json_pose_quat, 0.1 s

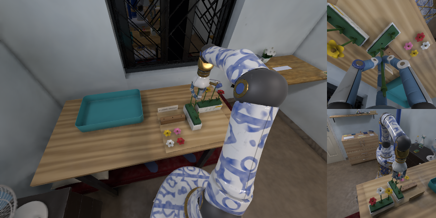R 568 12 219, 0 0 -100, -54 84 0, 1, tips 0 -8 146, 8 4 147, -7 4 147. Base. Camera 18 158 717, 66 6 -75, 9 -100 0
{"arm": {"position": [0.568, 0.012, 0.219], "rotation": [0.000, 0.281, -0.960, 0.000], "gripper": 0.001, "thumb": [0.000, -0.008, 0.146], "index": [0.008, 0.004, 0.147], "middle": [-0.007, 0.004, 0.147]}, "base": [0.000, 0.000, 0.000]}

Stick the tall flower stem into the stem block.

{"arm": {"position": [0.568, 0.009, 0.214], "gripper": 0.000, "thumb": [0.000, -0.001, 0.142], "index": [-0.005, -0.003, 0.140], "middle": [0.006, -0.001, 0.140]}}
